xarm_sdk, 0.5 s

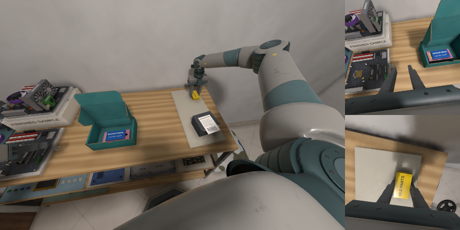R 681 -464 20, 0 -1 -100, -20 -98 1, 49. L 526 389 170, 55 -15 -82, -26 -97 0, 40. Base. Head -24 50. Camera 125 -31 608, 58 -26 -77, -40 -92 0
right.set_servo_cartesian([681.1, -464.1, 19.8, 179.7, -0.1, -11.6])
right.set_gripper_position(327)
left.set_servo_cartesian([525.9, 389.5, 169.8, -179.9, -34.9, -15.2])
left.set_gripper_position(265)
base.move(0.0, 0.0, 0.0)
head.move(-23.8, 50.2)

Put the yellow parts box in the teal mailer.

right.set_servo_cartesian([679.7, -461.4, 89.0, 179.7, -0.1, -11.5])
right.set_gripper_position(310)
left.set_servo_cartesian([526.1, 389.5, 169.7, -179.9, -34.9, -15.1])
